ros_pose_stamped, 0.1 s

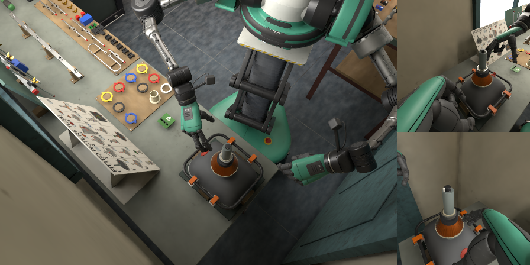R 507 -68 223, -14 50 -85, 96 28 0, 94, tips 15 -9 124, 24 100 125, 6 101 126, -10 40 66, -21 39 59. L 512 198 265, -30 -37 -88, -78 62 1, 21, tips 15 -21 125, 15 -72 125, 6 -43 74, -10 -40 66, -21 -39 60. Base. Camera 932 95 1152, -40 -19 -90, -42 91 0
right_pose: {position: {x: 0.5071, y: -0.0682, z: 0.2226}, orientation: {x: -0.578, y: -0.770, z: -0.163, w: 0.216}}
right_gripper: {position: 0.0945}
right_thumb: {thumb_x: 0.0149, thumb_y: -0.0089, thumb_z: 0.1239}
right_index: {index_x: 0.0238, index_y: 0.1003, index_z: 0.1253}
right_middle: {middle_x: 0.0060, middle_y: 0.1008, middle_z: 0.1256}
right_ring: {ring_x: -0.0096, ring_y: 0.0404, ring_z: 0.0656}
right_little: {little_x: -0.0215, little_y: 0.0391, little_z: 0.0594}
left_pose: {position: {x: 0.5124, y: 0.1978, z: 0.2652}, orientation: {x: 0.423, y: -0.872, z: 0.104, w: 0.224}}
left_gripper: {position: 0.0214}
left_thumb: {thumb_x: 0.0150, thumb_y: -0.0211, thumb_z: 0.1247}
left_index: {index_x: 0.0151, index_y: -0.0719, index_z: 0.1251}
left_middle: {middle_x: 0.0059, middle_y: -0.0432, middle_z: 0.0744}
left_ring: {ring_x: -0.0097, ring_y: -0.0404, ring_z: 0.0661}
left_little: {little_x: -0.0214, little_y: -0.0388, little_z: 0.0596}
base: {forward: 0.0000, left: 0.0000, turn_left: 0.000}

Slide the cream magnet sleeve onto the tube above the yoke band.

right_pose: {position: {x: 0.4937, y: -0.0948, z: 0.2114}, orientation: {x: -0.622, y: -0.742, z: -0.151, w: 0.201}}
right_gripper: {position: 0.0722}
right_thumb: {thumb_x: 0.0149, thumb_y: 0.0048, thumb_z: 0.1243}
right_index: {index_x: 0.0239, index_y: 0.0878, index_z: 0.1257}
right_middle: {middle_x: 0.0060, middle_y: 0.0901, middle_z: 0.1255}
right_ring: {ring_x: -0.0097, ring_y: 0.0404, ring_z: 0.0657}
right_little: {little_x: -0.0210, little_y: 0.0388, little_z: 0.0590}
left_pose: {position: {x: 0.5121, y: 0.1975, z: 0.2654}, orientation: {x: 0.423, y: -0.872, z: 0.104, w: 0.224}}
left_thumb: {thumb_x: 0.0151, thumb_y: -0.0208, thumb_z: 0.1245}
left_index: {index_x: 0.0149, index_y: -0.0719, index_z: 0.1250}
left_middle: {middle_x: 0.0057, middle_y: -0.0433, middle_z: 0.0738}
left_ring: {ring_x: -0.0097, ring_y: -0.0405, ring_z: 0.0662}
left_little: {little_x: -0.0210, little_y: -0.0393, little_z: 0.0593}
base: {forward: 0.0001, left: 0.0002, turn_left: 0.000}
